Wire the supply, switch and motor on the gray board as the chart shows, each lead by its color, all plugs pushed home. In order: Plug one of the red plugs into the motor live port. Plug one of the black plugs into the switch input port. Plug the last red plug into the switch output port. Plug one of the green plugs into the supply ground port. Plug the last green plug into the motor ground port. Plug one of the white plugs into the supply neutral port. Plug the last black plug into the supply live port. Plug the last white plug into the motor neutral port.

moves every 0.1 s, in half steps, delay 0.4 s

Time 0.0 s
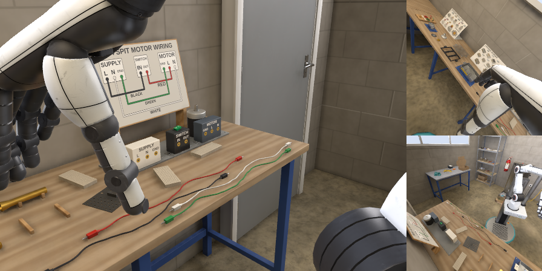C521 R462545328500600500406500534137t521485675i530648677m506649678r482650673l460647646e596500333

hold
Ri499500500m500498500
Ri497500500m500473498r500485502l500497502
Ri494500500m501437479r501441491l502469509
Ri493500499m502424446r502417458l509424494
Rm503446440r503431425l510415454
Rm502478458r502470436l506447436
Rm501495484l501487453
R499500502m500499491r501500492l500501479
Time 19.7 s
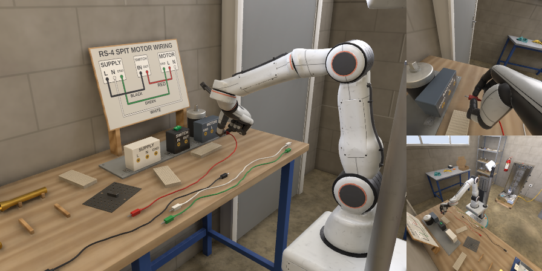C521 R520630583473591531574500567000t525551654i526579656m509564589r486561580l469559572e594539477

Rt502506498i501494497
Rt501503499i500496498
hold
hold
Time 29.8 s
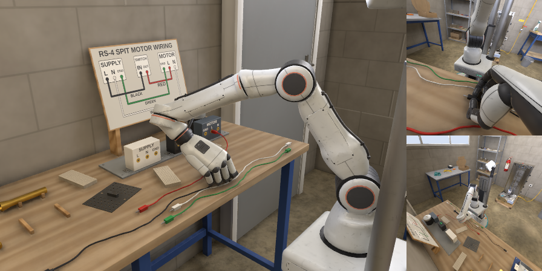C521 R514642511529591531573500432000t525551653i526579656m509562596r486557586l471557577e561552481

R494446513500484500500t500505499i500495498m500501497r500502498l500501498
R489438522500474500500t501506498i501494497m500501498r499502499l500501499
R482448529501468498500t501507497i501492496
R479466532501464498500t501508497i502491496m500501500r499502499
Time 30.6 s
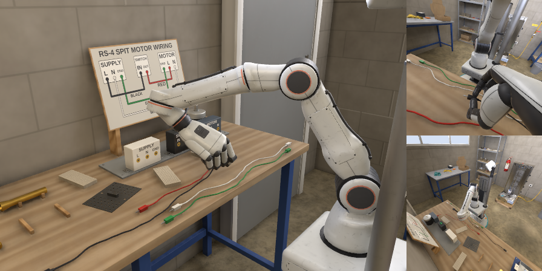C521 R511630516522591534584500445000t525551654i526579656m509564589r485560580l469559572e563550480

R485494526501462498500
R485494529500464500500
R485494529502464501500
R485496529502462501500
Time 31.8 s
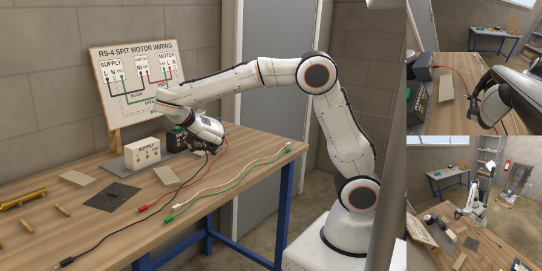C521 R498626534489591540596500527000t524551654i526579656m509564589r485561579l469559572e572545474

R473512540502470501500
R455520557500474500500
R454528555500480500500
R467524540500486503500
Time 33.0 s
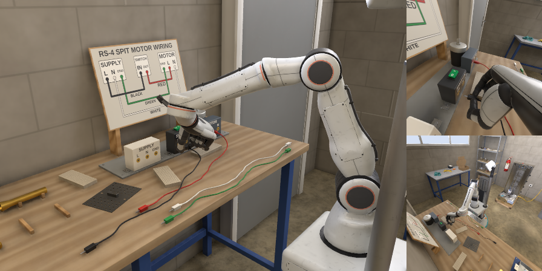C521 R483633551471591529570500571000t524551654i526579656m509564589r485561579l469559572e576544477

hold
hold
hold
R498498506500502500500
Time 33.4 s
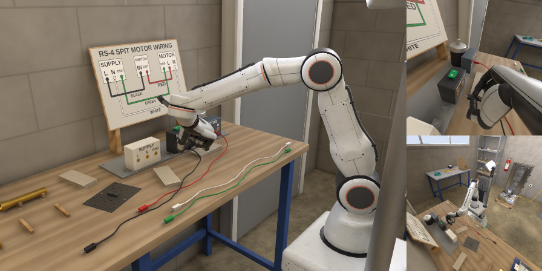C521 R483633552470591530570500571000t525551654i526579657m509564589r485561579l469559572e576544477

R494498510500506500500
R492498512
R492498509
R492498509500502500500
R493498508
R493498508
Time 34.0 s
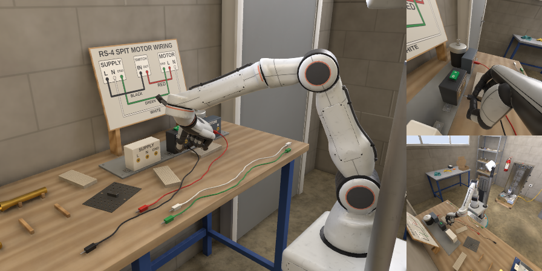C521 R482633553471591530572500569000t525551654i526579657m509564589r485561579l469559572e574544477

R496498507
hold
Rt501505497i501495497
Rt502507497i501493497
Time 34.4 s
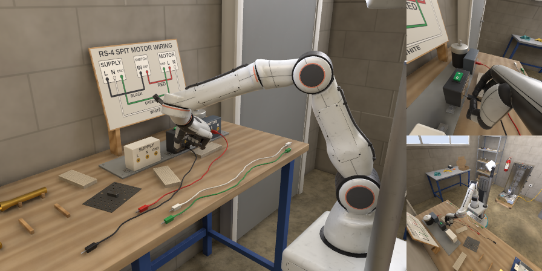C521 R480633555472591531573500568000t525551654i526579657m509564589r485561579l469559572e571546479

Ri501493496
R499498502t502510496i502490495
R495498503t502512495i502488494
R492498506
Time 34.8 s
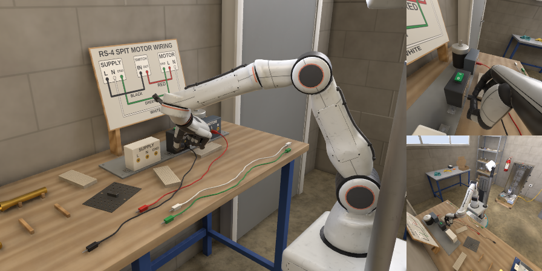C521 R480633556472591531573500568000t524551654i526579656m509564589r485561579l469559572e571546479

R489498506t502512495
R490498505i502487493
R492498506
R494500510
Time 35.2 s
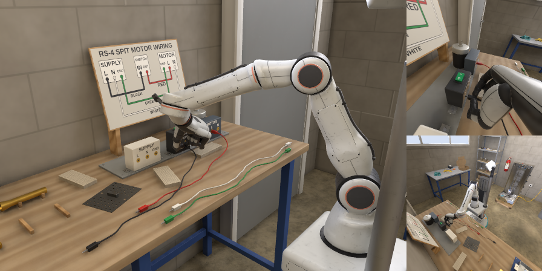C521 R479633556471591531573500568000t524551654i526579656m509564589r485561579l469559572e570546479

R492502509
R491502508
R489500506500498500500
R489498506
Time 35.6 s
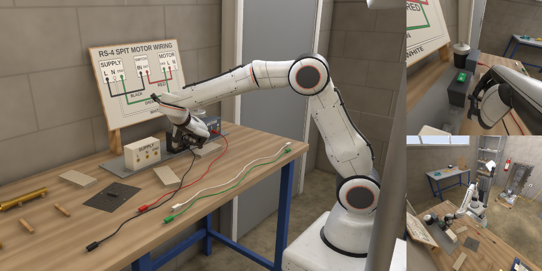C521 R478633557472591531573500568000t523552653i526579657m509564589r485561579l469559572e569547480

R492498506
hold
hold
Rt504509496i502490495
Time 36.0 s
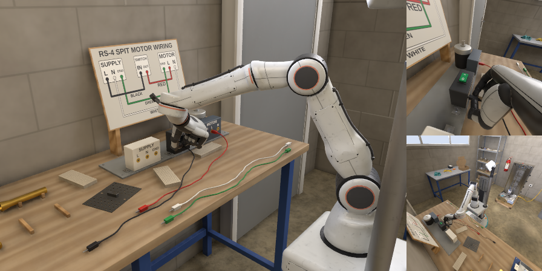C521 R477633557471591531573500568000t522552653i526579657m509564589r485561579l469559572e568548480

R496498505t501503499i500496499
R499498502t500499500i500501500
R503498500t500498500i500501500
R505500497t500498500i500502499
R516500488t500497500i500502500
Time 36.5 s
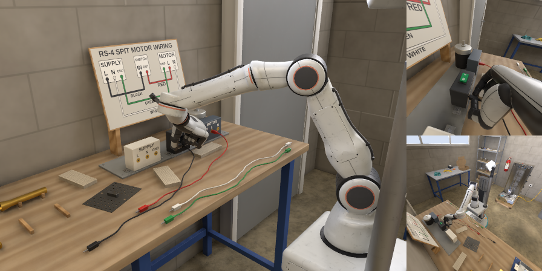C521 R477633558471591531573500568000t522552653i526580657m509564589r485561579l469559572e568548480

R526498480t500495500i499506500m500499503r500499502l500499502
R520496486t501497501m500499508r500500505
Rt502499501m500497510r500498505l501497507
Rm499499510r500497509l501498504
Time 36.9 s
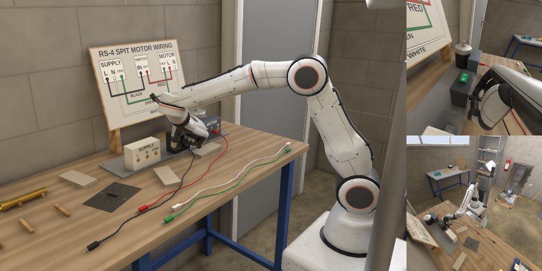C521 R477633557471591531573500569002t522550653i526582657m509564589r485561579l469559572e568547480

Rm500500503l501498508
Rt501500500m500500503r500501505
Rm500500503r500500503l501499505
Rr500500503
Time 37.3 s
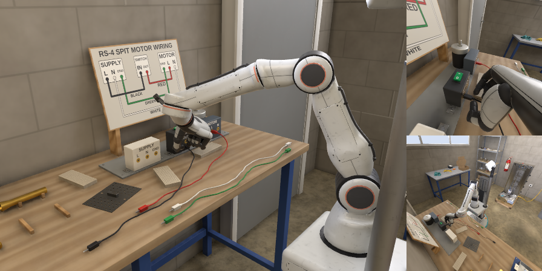C521 R480633555471591531573500569008t523546654i525587657m509562597r485560584l469558575e572546478

Rm500501503r500499502
Rl501500501
hold
hold
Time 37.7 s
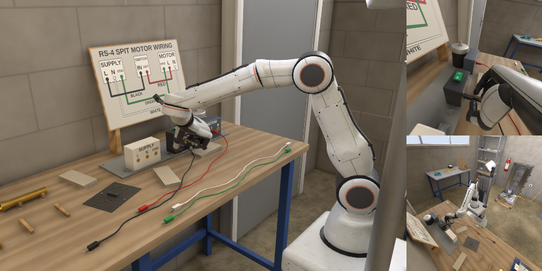C521 R480633555471591531573500569007t524546654i525588657m509561602r486558591l469555583e571546479

R503500497500502500500i500498499
R504500495500504500500t501503499i501496498m500500499r500500498l500501498
R505502497500506500500t500505500i501495500m499500501r500499500l500501500
R507500498r500500501
R504500498i500496501
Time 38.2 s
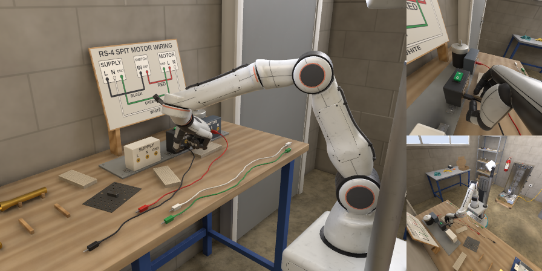C521 R480633555471591531573500569008t524546654i525588657m509562605r486557593l470555585e571546479

Rt500502500i500495500
Rt500503500i500495500
R502498501t500503500i501494499
Rt500504500i501494499
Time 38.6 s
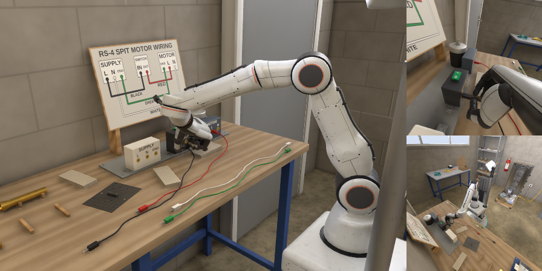C521 R481633554473591531575500566000t524551654i526583657m508562605r486557594l469556584e571546479

R502498501t500500499i500498499
R500498503t501507497i501493496m500500497r500500497l501500498
R497498503t502512494i502488493m500499495r500500496l501500496
R497498503t502514494i502487493r500500496
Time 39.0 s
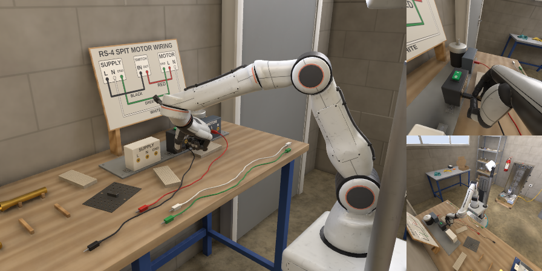C521 R481634554473591531575500566000t524553655i526578657m508562605r486557594l469556585e570546479

R495498503m500500495r500500496l501501496
R493496505m500500495r500500496l501501496
R492496503i503486492r500501496
R492496503m500500496r500501496l500501497
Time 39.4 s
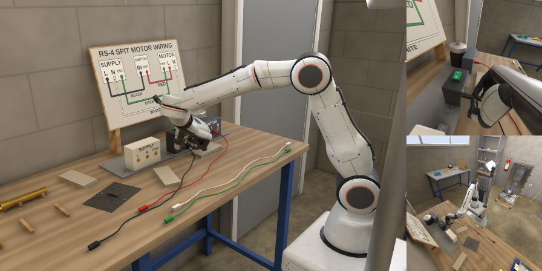C521 R480634554473591531575500566000t524553655i526578657m509561602r486557591l470556582e570546479

R490496505m500500496r500501496l500501497
R492498506
R495500509t504512494m500501496r500501496l500501497
hold
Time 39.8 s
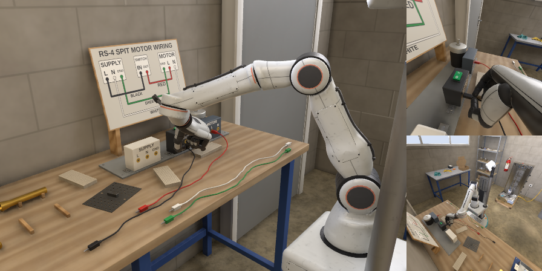C521 R480633554473591531575500566000t522554655i526578658m509561596r486558586l470557577e570547479

R496498507500500500500
R499498504t504507496i502492495m500500503r500500502l501499502
R503498500t503498499i500502498m500499510r500499505l502496504
R504498498t502492501i498509500m500500509r500499510l501498507
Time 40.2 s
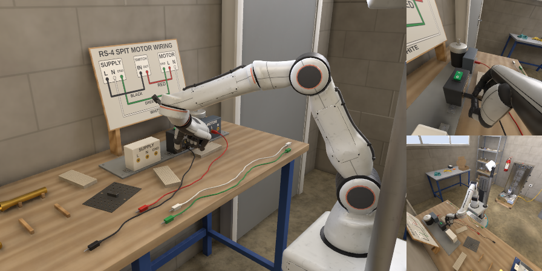C521 R480634555473591531575500566000t522555654i526577657m509562591r486558581l469559574e569547479

R504496498t502491502i498510501m500500509r500499507l500499505
R505496497t501491501i498508501m500500507l500499504
Rt500497500i499502500m500500503r499500503l500500502
Rt500500499m500500502l500500503
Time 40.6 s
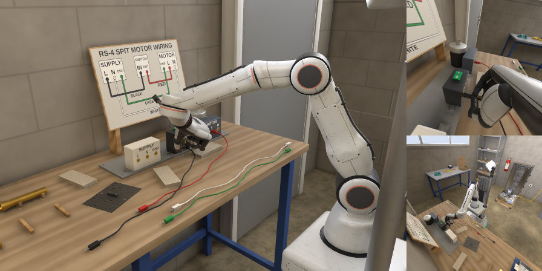C521 R480634554472591531575500566000t523554654i527579656m509561597r486558584l470556576e570547479

Ri500499500r500500503
Rr500500502l500500502
Rl501500502
hold
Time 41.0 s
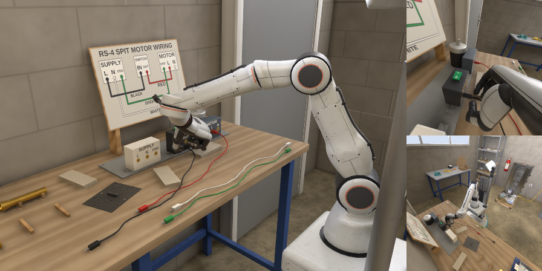C521 R480633554473591531575500566009t524545655i525588657m509561604r486557591l470556581e570546479

hold
R514476491t500498500i500501500
R525454474
R534446450
R531462434500496500500
R519478442500482500500
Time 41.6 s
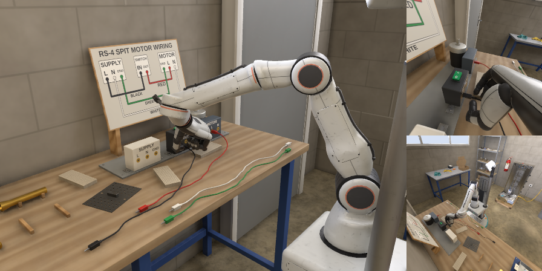C521 R481633554473591531575500566007t525546654i525588657m509561605r486557594l470556585e570546479

R505490461500470500500
R494496465498462499500
R489496458498462499500
R486496453500462500500
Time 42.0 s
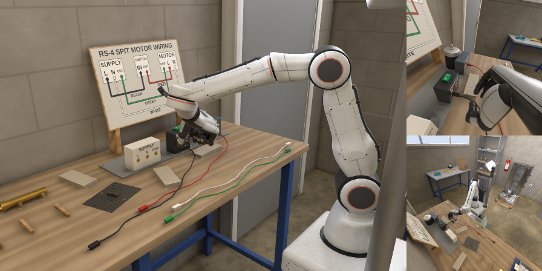C521 R486624543471591531573500568010t524544654i525589657m509561605r486557594l470556585e580542474

R484496451500462500500
R484496449499462502500
R483494450499462502500
R483494450499462502500
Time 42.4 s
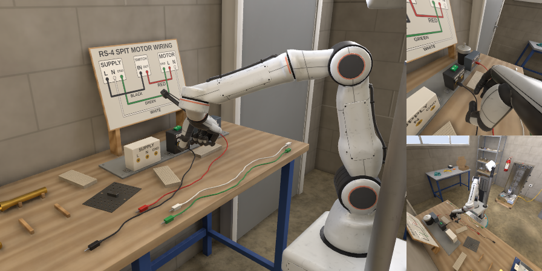C521 R484623534464591522552499585010t524544654i525589657m509561605r486557594l470556585e590539470

R483496453497464500500
R483496453499462502500
R481496452499462502500
R483496450499462502500
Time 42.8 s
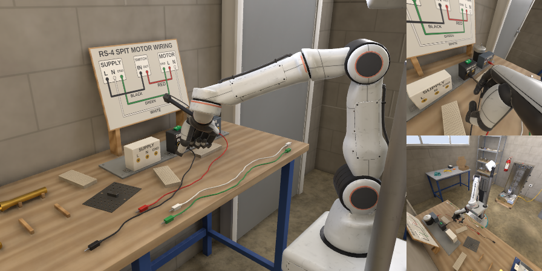C521 R479622522460591511526499597010t524544654i525589657m509561605r486557594l470556585e599537468

R481496452500462500500
R483496456499462502500
R483498459499460502500
R485500466499462502500
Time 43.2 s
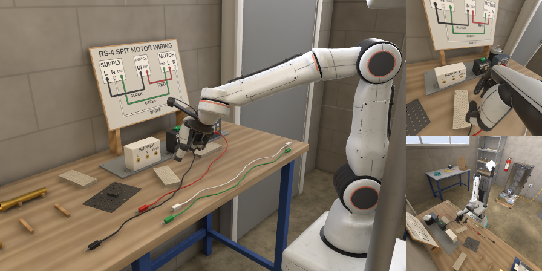C521 R475622511458591500498500600010t524544654i525589657m509561605r486557594l470556585e605537467

R485500468499462502500
R485502468497462500500
R485504463497462500500
R475512443499464502500
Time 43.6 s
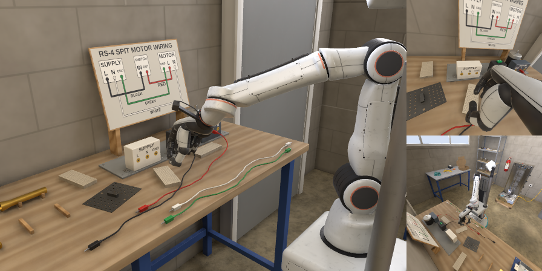C521 R471622501460591488470499595010t524544654i525589657m509561605r486557594l470556585e609537466

R467520423499466502500
R465528413499464502500
R468530421499464502500
R475526441499470502500
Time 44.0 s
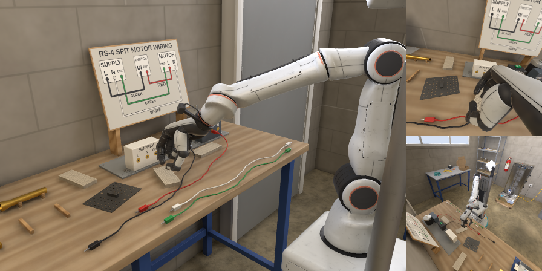C521 R467623492466591477445500583010t524544654i525589657m509561605r486557594l470556585e610537466

R482520457497478500500
R492510479497488500500
hold
hold
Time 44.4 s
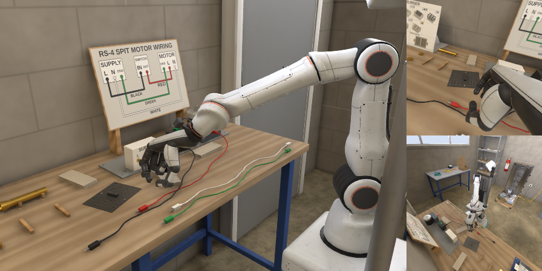C521 R460629474473591469425500566010t524544654i525589657m509561605r486557594l470556585e603537467

hold
R502500501499500502500
R497506495499504502500t500502500i500498499
R487520481500510500500t500505499i500496498m500500498r500500498l500500498
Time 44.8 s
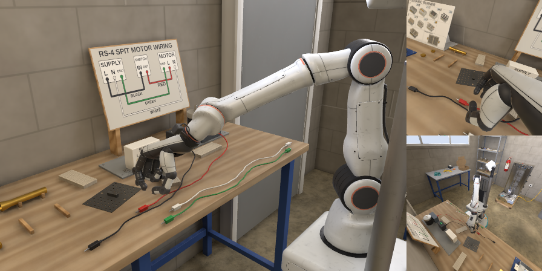C521 R458631470476591467420500560010t524544654i525589657m509561605r486557594l470556585e599537467

R481528473500512500500t500502500i500499500m500501500r501500500l500499500
R483528474500512500500t500503499i500498499m500501499r500500499l500500499
R489526482500508500500t501504499i501496499m500500496r500500496l501501496
R495526490t500499501i500500501m500500501r499500501l500500501
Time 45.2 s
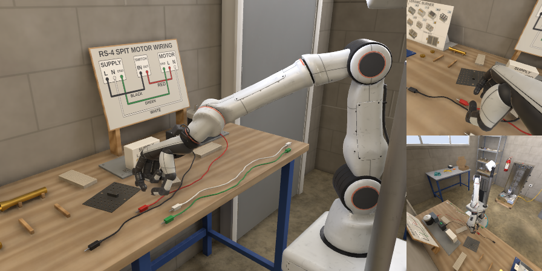C521 R458633469474591467421501562008t524545654i525588656m509561605r486557594l470556585e599537467

R498520499499502502500i500501501r500500502
R499510504499504502500l500500503
R496510507500504500500t499496502
R492510509501504498500t498497503
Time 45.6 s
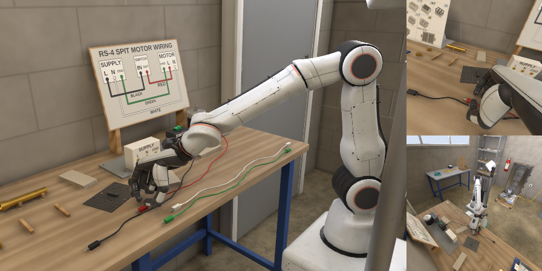C521 R454639465473591469426501567002t525550653i526584655m509562602r486557591l470556582e593538466

R494512510501506498500t498497503
R495516509500506500500
R496520507t497498503
R498522506
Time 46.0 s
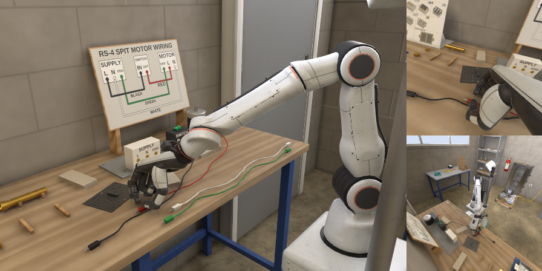C521 R453640465471591469427500569006t526547653i525587657m509562605r486557594l470556585e592538466

Rt498503502i500495500
R502522504
R502522504503502500500i500495500
Ri501495500
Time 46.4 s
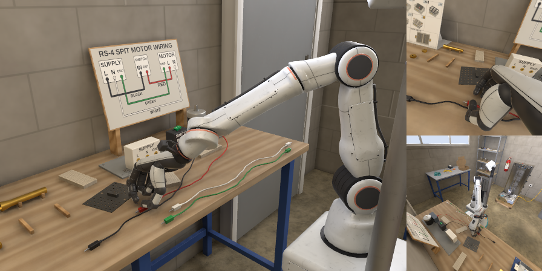C521 R452640466470590469429501571007t526546653i525587657m509562605r486557594l470556585e590539466

Rt497501502i501495500
Ri501495500
R500520506t497501503i500495500
hold
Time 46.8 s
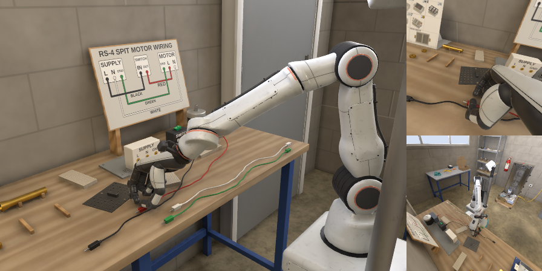C521 R452640466470590470430501571001t527550652i526582657m509562605r486557594l470556585e590539466

Rt497501504
Rt496501503
R500520506501500498500t496501503
Rt496501503
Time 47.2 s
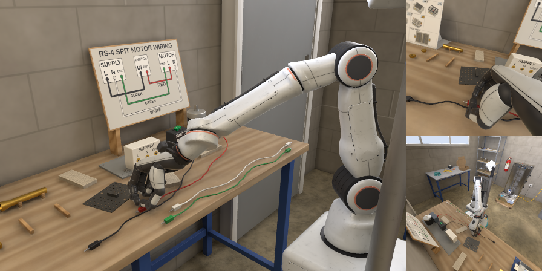C521 R451640466470590470430500571000t528552651i526575657m509562605r486557594l470556585e590539466

hold
Rt496500503
Rt496500503
R503518505t496500503
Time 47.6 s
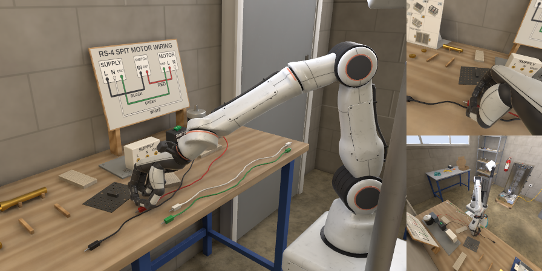C521 R451640466470591470430500571000t528555651i526575657m509562605r486557594l470556585e590539466

hold
Rt496500503
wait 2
Rt495500503
hold
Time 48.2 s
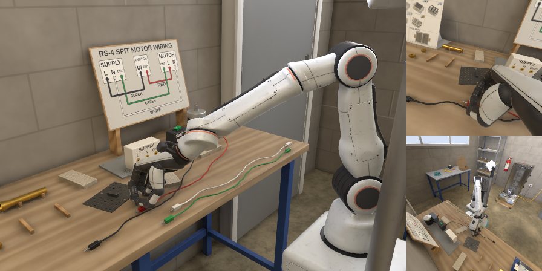C521 R451640466470591470430500571000t529557652i526575657m509562605r486557594l470556585e590539466

hold
R505500504t496500503
R508484507t495494503i500503499
R520476517500498500500t495486503i499509499
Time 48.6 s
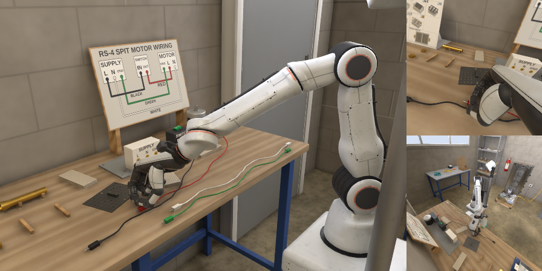C521 R451640466470591470430500571000t529559651i526576658m509562605r486557594l470556585e590539466

R535470530t498487502i499510499
R552472543500494500500t500493500
R561476551500492500500
R554482545
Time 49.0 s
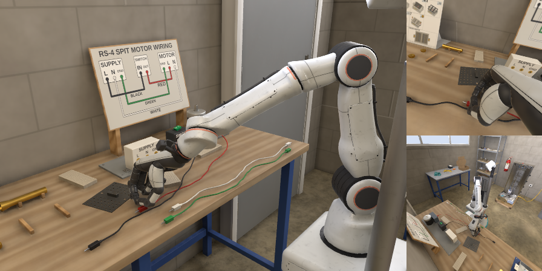C521 R452639467471591470430501571000t526558654i526577658m509562605r486557594l470556585e591539466

R538488533500496500500
R520494517
hold
hold
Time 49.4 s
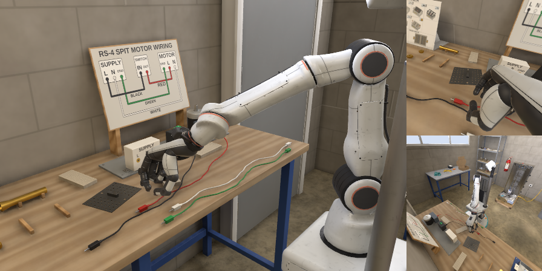C521 R462634475471591469427500569007t524546655i525587657m509562605r486557594l470556585e602537467

hold
hold
hold
R502500504
